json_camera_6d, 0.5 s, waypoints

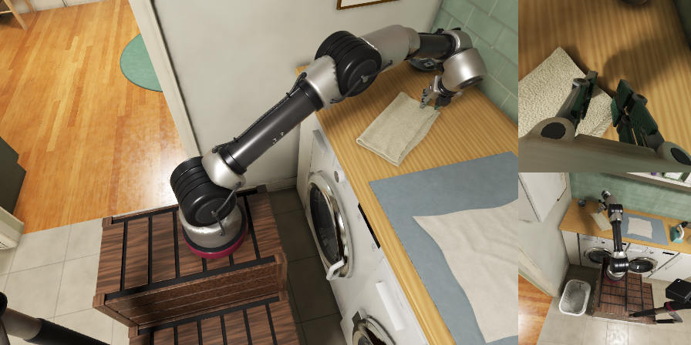R 583 -244 1041, 19 9 98, 97 16 -20, 34. Camera 1639, -6 -61 -79
{"arm": {"position": [0.583, -0.244, 1.041], "rotation": [0.177, -0.983, 0.054, 0.966, 0.162, -0.202], "gripper": 0.034}}

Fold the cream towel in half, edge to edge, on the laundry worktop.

{"arm": {"position": [0.577, -0.240, 1.049], "rotation": [0.178, -0.983, 0.054, 0.966, 0.164, -0.201], "gripper": 0.024}}
